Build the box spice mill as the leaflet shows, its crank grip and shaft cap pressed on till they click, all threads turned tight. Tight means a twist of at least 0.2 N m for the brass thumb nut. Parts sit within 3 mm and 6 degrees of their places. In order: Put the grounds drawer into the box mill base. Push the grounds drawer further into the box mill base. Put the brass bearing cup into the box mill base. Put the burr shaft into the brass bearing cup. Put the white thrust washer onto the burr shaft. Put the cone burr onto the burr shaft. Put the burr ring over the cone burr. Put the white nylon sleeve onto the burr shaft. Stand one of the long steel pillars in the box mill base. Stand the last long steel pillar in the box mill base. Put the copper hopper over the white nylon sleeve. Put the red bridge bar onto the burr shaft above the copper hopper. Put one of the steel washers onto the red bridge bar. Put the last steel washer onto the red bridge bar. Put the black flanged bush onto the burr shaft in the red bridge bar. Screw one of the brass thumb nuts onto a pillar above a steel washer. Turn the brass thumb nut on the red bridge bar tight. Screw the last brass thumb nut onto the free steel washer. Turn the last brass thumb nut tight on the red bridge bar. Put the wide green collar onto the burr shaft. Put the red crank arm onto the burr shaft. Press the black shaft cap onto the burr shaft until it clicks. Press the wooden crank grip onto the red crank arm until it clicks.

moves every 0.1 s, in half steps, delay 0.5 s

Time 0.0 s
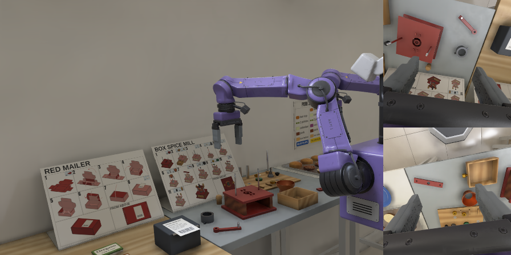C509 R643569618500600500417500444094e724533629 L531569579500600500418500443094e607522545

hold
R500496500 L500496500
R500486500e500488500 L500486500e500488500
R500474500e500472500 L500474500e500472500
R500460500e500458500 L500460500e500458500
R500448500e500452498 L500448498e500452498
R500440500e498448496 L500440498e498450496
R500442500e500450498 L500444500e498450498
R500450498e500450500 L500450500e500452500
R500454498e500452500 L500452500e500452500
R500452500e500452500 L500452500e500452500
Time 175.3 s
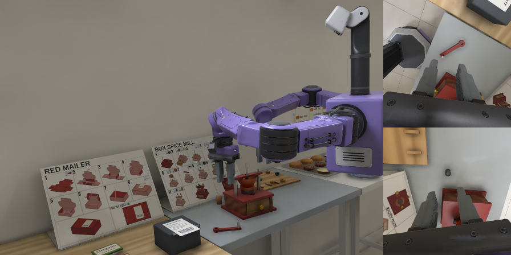C509 R576603636500600500567500426036e646534680 L524594546501600501423500564034e552544466

R546534605
R546534605
R544534605
R544534605
R544534605
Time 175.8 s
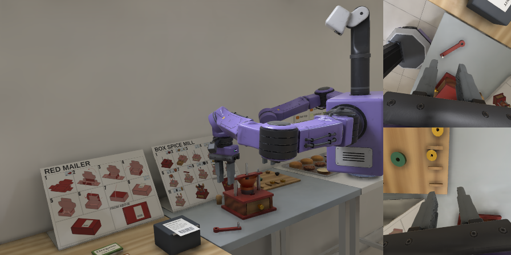C509 R586611660500600500567500426036e664538686 L524594546501600501423500564034e552544466

R544534605
R542540597
R535548583
R525544558
R513526530
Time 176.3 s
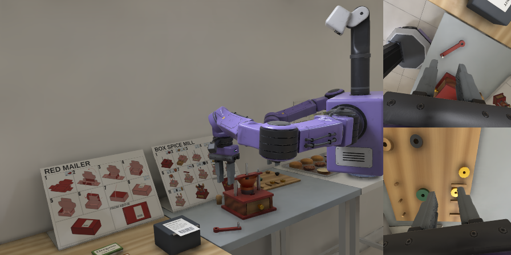C509 R597619685500600500567500426036e677541687 L524594546501600501423500564034e552544466

hold
hold
hold
hold
R496518498
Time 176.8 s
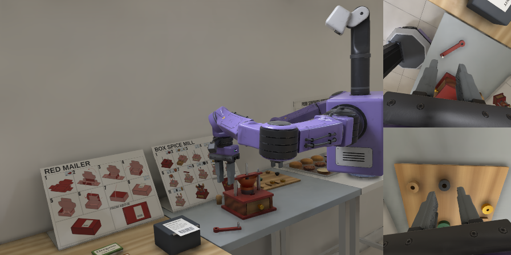C509 R606629706500600500567500426036e682544687 L524594546501600501423500564034e552544466

R494536496
R496544496
R498534498
R500520498
hold
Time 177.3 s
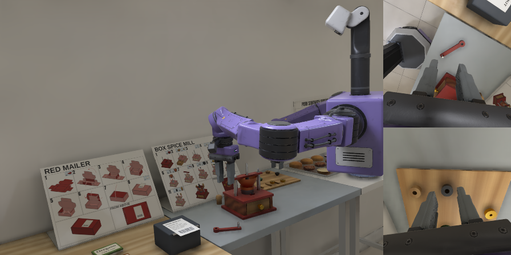C509 R606630707500600500567500426036e682545687 L524594546501600501423500564034e551544466

hold
hold
R500500500500500500464
hold
hold
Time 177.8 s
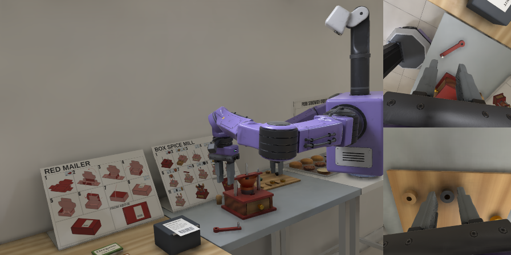C509 R605637706500600500567500426036e679547687 L524594546501600501423500564034e551544466

hold
R498482496
R496448490
R483424470
R469422441
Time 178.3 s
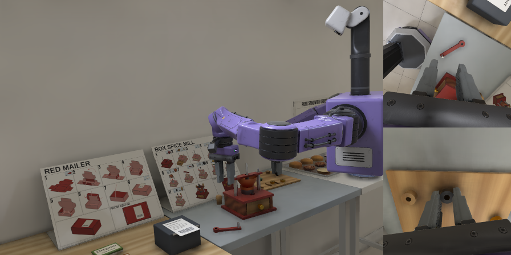C509 R605637706500600500567500426023e679547687 L524594546501600501423500564034e551544466

R456436415e486484500
R448448401
R444456397
R442458397
R444458395
R446458395
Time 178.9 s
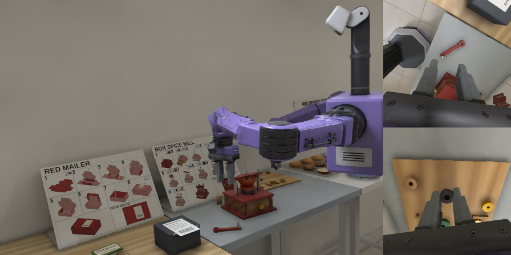C509 R603626701500600501567501426023e681543687 L524594546501600501423500564034e551544466

R446458395
R446458395
R444458395
R444458397
R444458397
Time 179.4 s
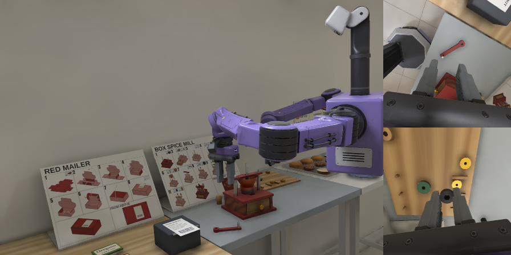C509 R590615678500600501567500426023e671540686 L524594546501600501423500564034e551544466

R444458397
R446458395
R446458395
R446458395
R444460397
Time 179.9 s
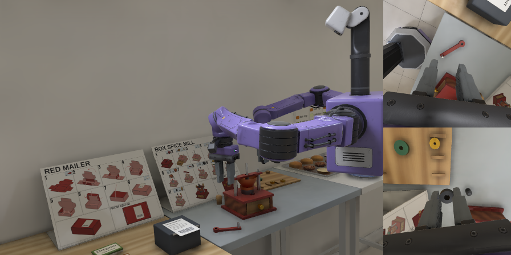C509 R577606653500600501567500426023e654535683 L524594546501600501423500564034e551544466

R444458397
R444458397
R448458399
R450462407
R463472429
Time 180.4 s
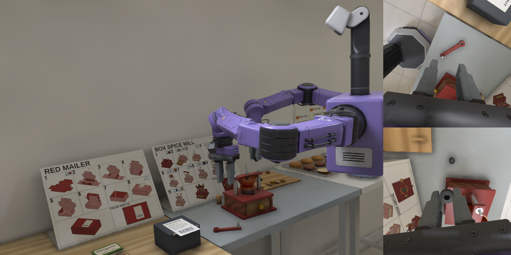C509 R564596629500600501567500426023e635530672 L524594546501600501423500564034e551544466

R479486462
hold
R500498502
hold
hold
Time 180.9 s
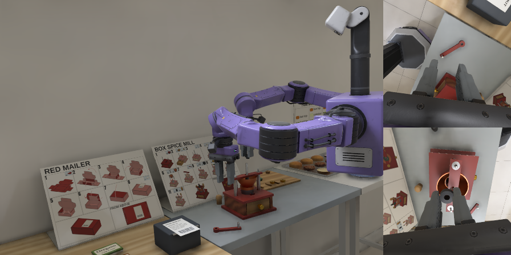C509 R551586605501600500567500426023e619526655 L524594546501600501423500564034e551544466

R500502500
R502506502
R504510504
R506512506
R506512504
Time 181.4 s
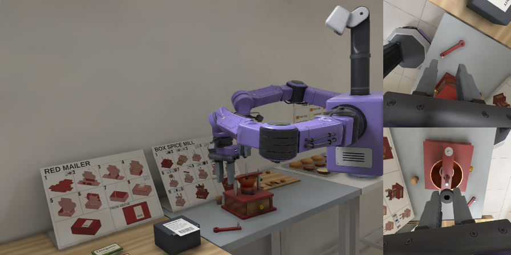C509 R549584600500600500567500426023e616526650 L524594546501600501423500564034e551544466

R504512504
R502510502
R502510502
R502510502
R502510502
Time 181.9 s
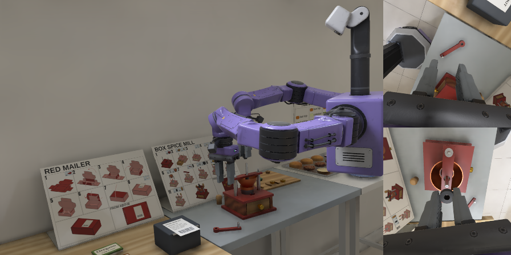C509 R549586601500600500567500426023e616527651 L524594546501600501423500564034e551544466

R502510502
R502508500
R502506500
R500506500
R500506500
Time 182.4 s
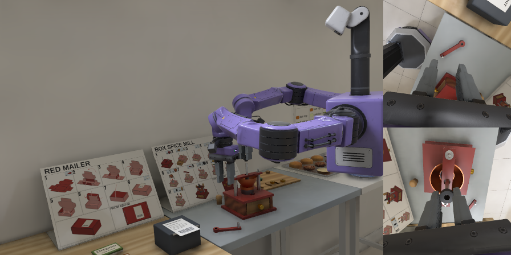C509 R550588601500600500567500426023e617528652 L524594546501600501423500564034e551544466

R500508500
R500506500
hold
hold
hold
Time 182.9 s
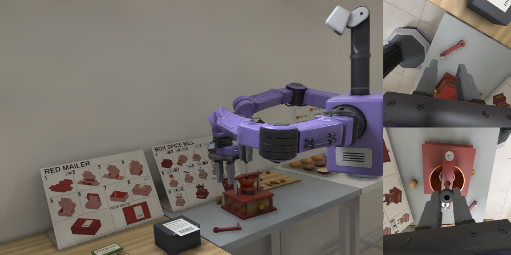C509 R550590602500600500567500426023e617529652 L524594546501600501423500564034e551544466

R500512500
R500524498
R500536498
R500540500
R500538500
R500530500
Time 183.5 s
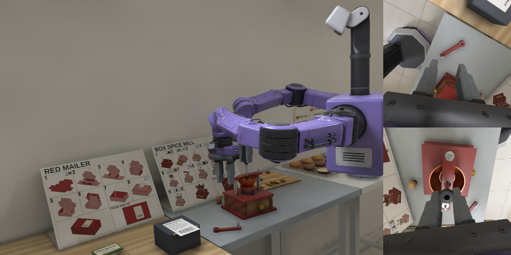C509 R550591602500600500567500426023e616529652 L524594546501600501423500564034e551544466

R500516500
hold
hold
hold
R502502500
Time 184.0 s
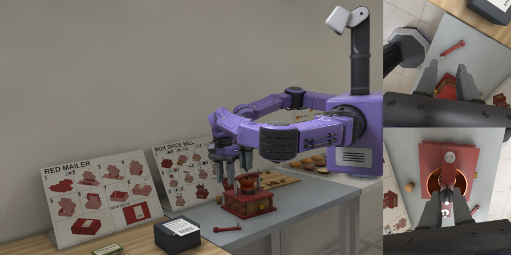C509 R550599601500600500567500426023e615533653 L524594546501600501423500564034e551544466

R502504500
R502506500
R500506500
R500506500
R500506500
R500506500
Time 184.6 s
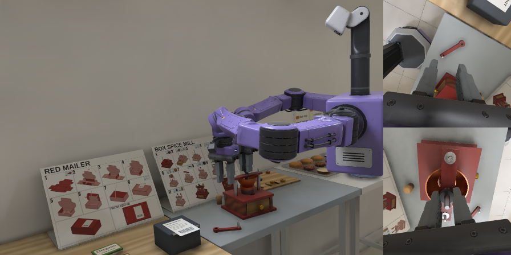C509 R550601601500600500567500426023e615535653 L524594546501600501423500564034e551544466

R500506500
R500510502
R500512502
R500500500
hold
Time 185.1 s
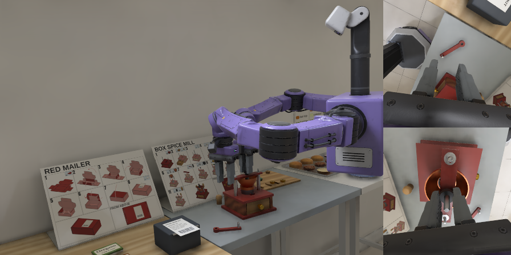C509 R550602601500600500567500426023e615535653 L524594546501600501423500564034e551544466

hold
hold
hold
hold
hold
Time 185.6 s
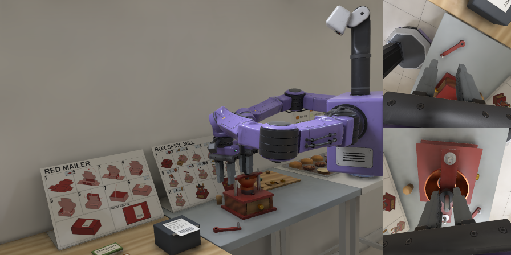C509 R550602601500600500567500426023e615535653 L524594546501600501423500564034e551544466

hold
R500502502
R502504502
R502506500
R502506500
R500506500
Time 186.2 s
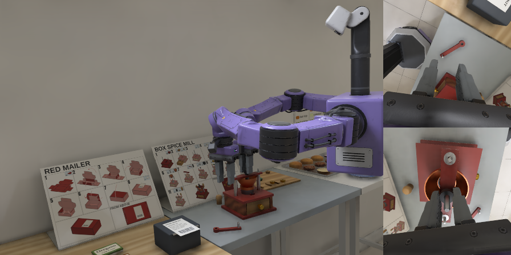C509 R550602601500600500567500426023e615535653 L524594546501600501423500564034e551544466

R500506500
R500506500
R500506500
R500506500
hold
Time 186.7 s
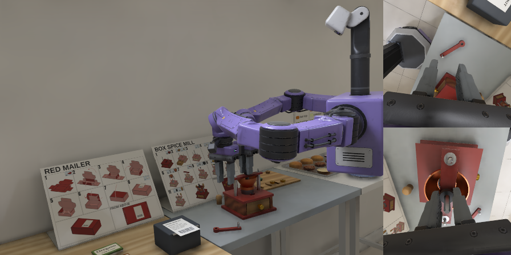C509 R550603601500600500567500426023e615536653 L524594546501600501423500564034e551544466

hold
hold
hold
R500504502
hold
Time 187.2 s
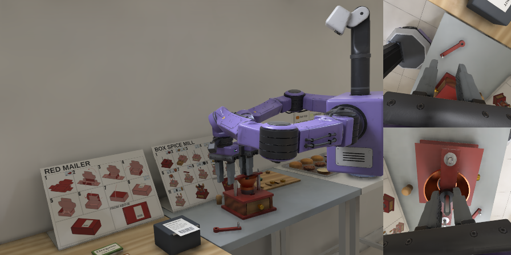C509 R550604601500600500567500426023e615536653 L524594546501600501423500564034e551544466

hold
R502504502
R504504500
R502506500
R500506498
R500504498
R498504498
hold
R496506498
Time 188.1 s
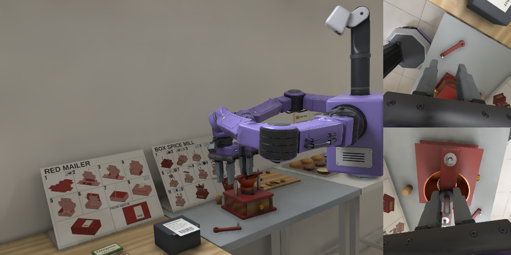C509 R550604601500600500567500426023e615536653 L524594546501600501423500564034e552544466

R496504500
R498504502
R498506504
R498504504
R498504506
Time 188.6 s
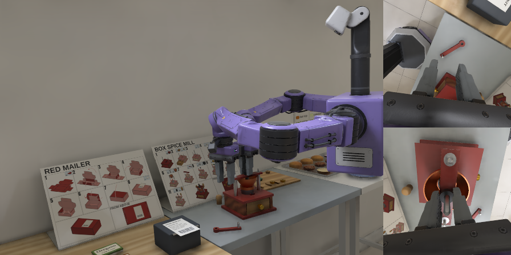C509 R550604601500600500567500426023e615536652 L524594546501600501423500564034e551544466

R500506506
R502506506
R504504506
hold
R504506504
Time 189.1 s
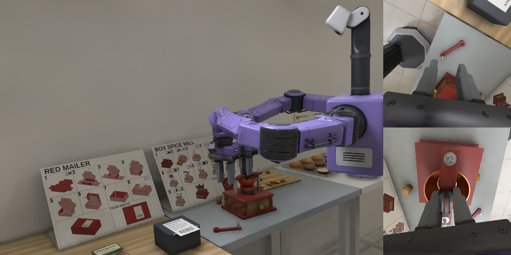C509 R550604601500600500567500426023e615537652 L524594546501600501423500564034e551544466

R504506502
R506504500
hold
R504506498
R506504496
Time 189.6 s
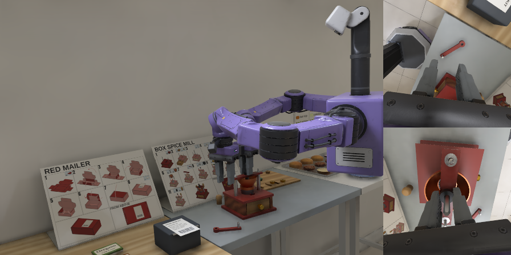C509 R550604602500600500567500426023e615536653 L524594545501600501423500564034e552544466

hold
R504506494
R502504494
hold
R498504496
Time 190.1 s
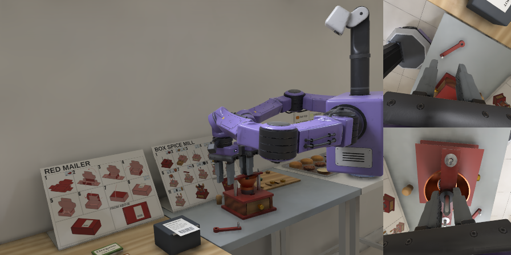C509 R550604601500600500567501426023e615536653 L524594546501600501423500564034e551544466

R496504496
R494506496
hold
R496504498
R496504502
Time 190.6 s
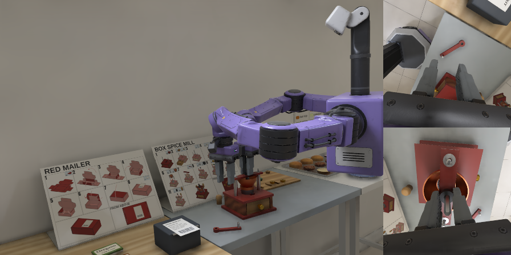C509 R550604601500600501567501426023e615536653 L524594546501600501423500564034e551544466

R494504504
hold
R494506506
hold
R496504510
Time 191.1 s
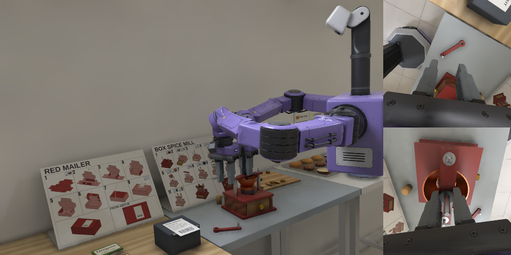C509 R550604601500600500567500426023e615536652 L524594546501600501423500564034e551544466

hold
R498506508
R500506508
R502504510
R504504510
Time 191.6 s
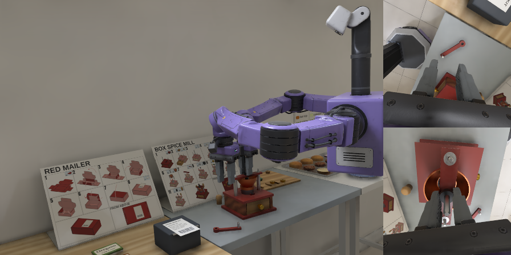C509 R549604601500600500567500426023e615537652 L524594545501600501423500564034e552544466

hold
R504506508
R504506506
R504506506
R506506504
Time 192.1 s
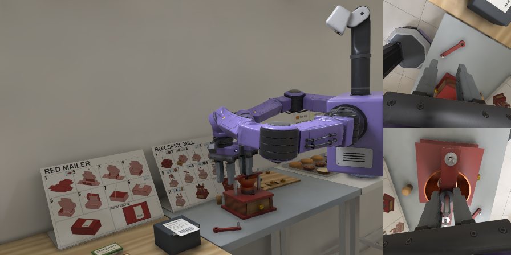C509 R550604602500600500567500426023e615537653 L524594545501600501423500564034e552544466

R506504502
R506504500
R506506498
R508506498
R506504496
R504504494
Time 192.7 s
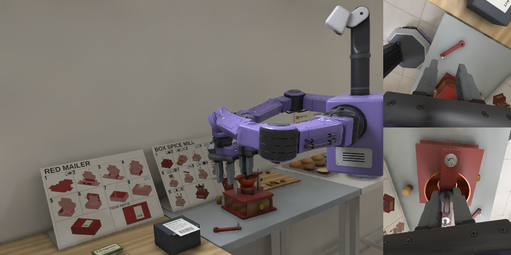C509 R550604602500600500567500426023e616536654 L524594545501600501423500564034e551544466

hold
R500506496
R498504500
R496504500
hold
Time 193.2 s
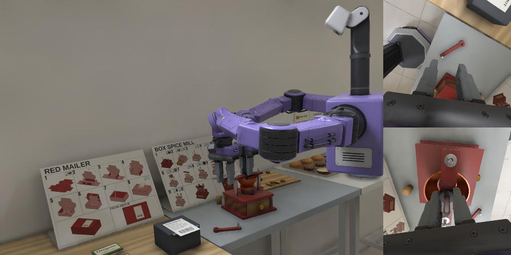C509 R550604601499600500567501426023e615536653 L524594546501600501423500564034e551544466

R498506502
R498506502
R498504502500502500500
R498504502500504500500
hold
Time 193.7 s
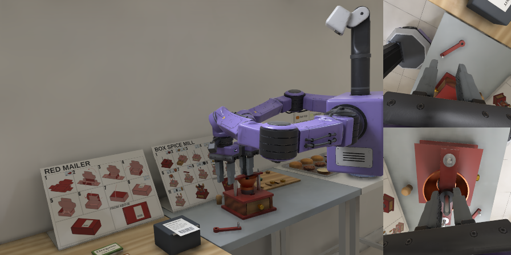C509 R550604601500600500567500426023e615536653 L524594546501600501423500564034e551544466

R498506502500498500500
R498506502502492500500
R498504502502494500500
R500504502500502500500
R500506502500508500500
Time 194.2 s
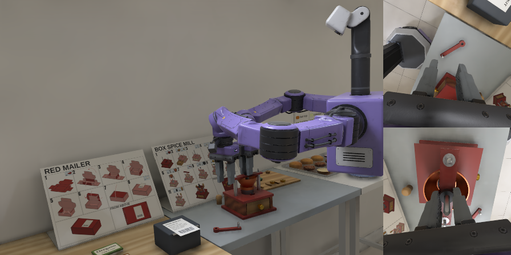C509 R550604601500600500566500425023e615537653 L524594546501600501423500564034e552544466

hold
R500504502500500500500
R498504502500494500500
R498504500
R500506500500498500500
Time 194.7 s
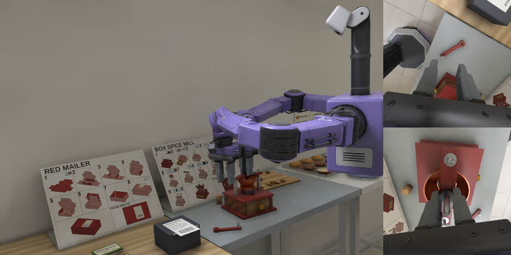C509 R550604601500600500567500426023e615536653 L524594545501600501423500564034e552544466

R500506502500504500500
R498504502500506500500
R498504502500502500500
R498506502500496500500
R500506502500494500500
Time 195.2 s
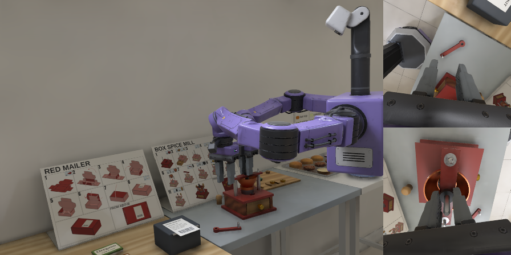C509 R550604601500600500568500426023e615537653 L524594546501600501423500564034e551544466

R500504502
R500504502502504500500
R500504504500508500500
R502506502500504500500
R502506502500496500500
